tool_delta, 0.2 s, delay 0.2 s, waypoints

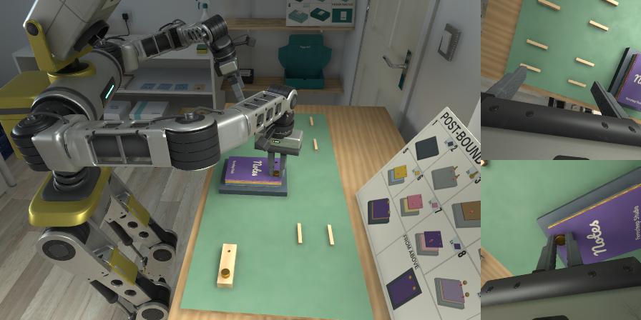R 86 553 722, 0 100 0, -95 0 30, 17. L -5 458 1008, 34 94 2, 3 0 -100, 110. Base. Camera 615, -1 58 81, 100 2 0

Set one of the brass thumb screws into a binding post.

R500500500500500500510 L500500500 B500500500
